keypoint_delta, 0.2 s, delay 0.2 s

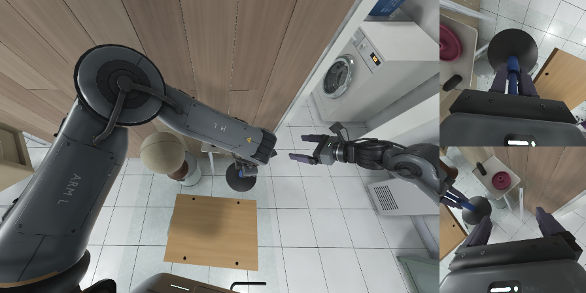R 315 525 250, -54 71 45, 64 0 77, 94. L 104 610 180, 0 100 0, 9 0 -100, 27. Base. Head 12 64. Camera 714, 0 90 43, 100 0 0

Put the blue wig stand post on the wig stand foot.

R500500500 L500503501468500519532500481 B500500500
